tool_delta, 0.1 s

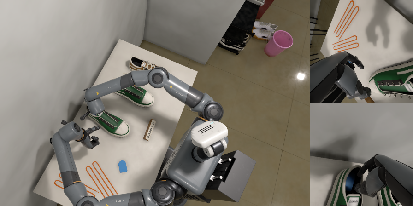R -208 1343 448, 14 99 -7, -54 14 83, 9, tips 16 28 124, 25 65 125, 6 43 75, -13 40 66. L -169 1281 273, 56 64 52, 6 -66 75, 37, tips 17 -10 124, 27 -83 125, 6 -44 75, -13 -40 66. Base. Camera 1452, 10 93 34, 99 -11 0

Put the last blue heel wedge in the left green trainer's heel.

R501494478497501500501t500500500i500500500m500501499r500501499 L500500500500500500501t500500500i500500500m500500500r500500500
